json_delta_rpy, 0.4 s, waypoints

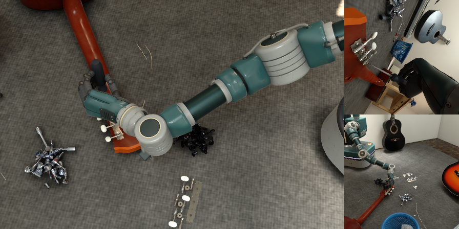R 587 -573 143, -46 -85 -25, 89 -46 -4, 18, tips 3 28 123, 21 60 125, 4 63 126, -13 64 123, -28 60 109. Camera 823 -86 1004, -34 -33 -88, -80 60 8

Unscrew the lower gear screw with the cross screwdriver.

{"arm": {"position": {"x": 1.5, "y": 1.6, "z": -2.2}, "rotation": {"roll": -1.7, "pitch": -3.9, "yaw": 24.9}, "grip": 0.03, "thumb": {"thumb_x": 5.6, "thumb_y": 21.9, "thumb_z": -6.7}, "index": {"index_x": -1.2, "index_y": -9.7, "index_z": -3.2}, "middle": {"middle_x": 0.4, "middle_y": -6.3, "middle_z": -2.4}, "ring": {"ring_x": 0.5, "ring_y": -4.9, "ring_z": -1.4}, "little": {"little_x": 0.1, "little_y": -0.3, "little_z": -0.1}}}
